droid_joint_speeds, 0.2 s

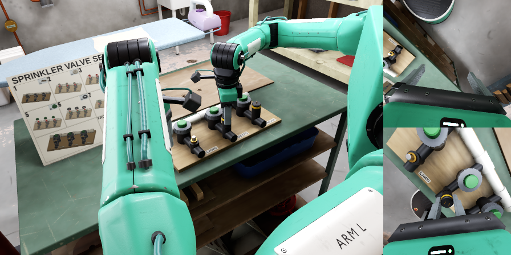R joints 75 32 -77 119 -99 100 60, 467 -84 95, 1 0 -100, 41 -91 0, 29. L joints 104 59 -87 115 103 -100 58, 500 287 240, 0 0 -100, 0 100 0, 110. Torso joints 515. Base. Camera 243 625 629, 35 -71 -61, -92 -39 -8

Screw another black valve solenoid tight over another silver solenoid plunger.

[0.00, 0.01, 0.00, -0.01, 0.03, -0.02, 1.92, 0.81, 0.00, 0.00, 0.00, 0.00, 0.00, 0.00, 0.00, 0.00, 0.001, 0.000, 0.000, 0.00]
